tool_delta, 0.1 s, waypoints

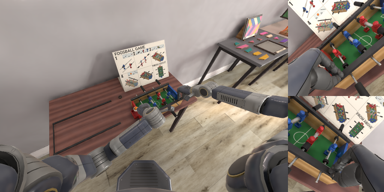R 249 609 445, -1 100 2, -49 -2 87, 0, tips 14 40 124, 23 46 124, 6 48 124, -10 42 59, -22 41 53. L 18 608 314, 0 100 2, 36 2 -93, 0, tips 13 -43 124, 23 -45 124, 6 -52 124, -10 -41 61, -22 -40 55. Base. Head 0 53. Camera 701, 0 79 61, 100 0 0

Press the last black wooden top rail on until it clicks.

R500500500503499501501t502512496i499499499m500498499r500501498l500501498 L500500500498498500500t502493498i500501500m500502500r500500500l500500501 B500500500 E497499
